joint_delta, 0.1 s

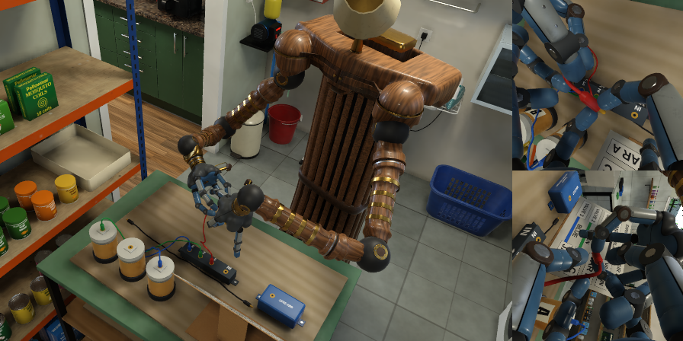R joints 76 35 -86 120 91 -63 -1, 599 -54 263, 23 93 -30, 74 3 67, 41, tips 0 -30 179, 29 0 179, 0 30 179, -30 0 179. L joints 39 62 -76 107 86 -87 50, 612 -6 237, -13 -49 -86, -97 25 0, 8, tips 0 13 162, 116 0 177, 0 -14 162, -123 0 175. Torso joints 440. Base. Camera 1339 731 1364, -58 -50 -65, -71 69 11

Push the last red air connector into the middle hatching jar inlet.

R476492496495471520511494t500504498i493500498m500494497r506500498 L500501499501500499502492t500493495i500500500m500512492r495500496 B500500500
